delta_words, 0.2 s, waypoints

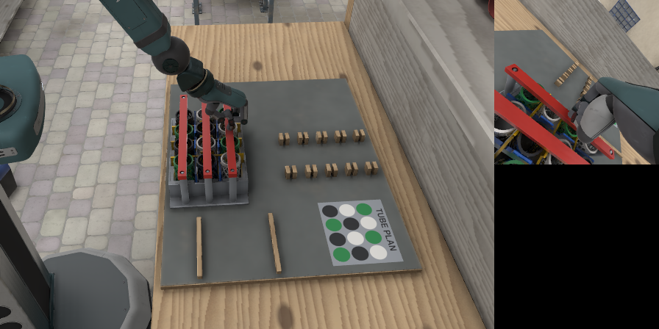R -28 709 819, 1 100 0, 100 -1 10, 0, tips 21 44 80, 18 46 124, 6 43 75. Base. Camera 843, 1 71 70, 100 -2 0

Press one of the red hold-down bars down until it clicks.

R left 18 up 10 near 1 tipaway 0t500501499i499507502m500500501 B500500500
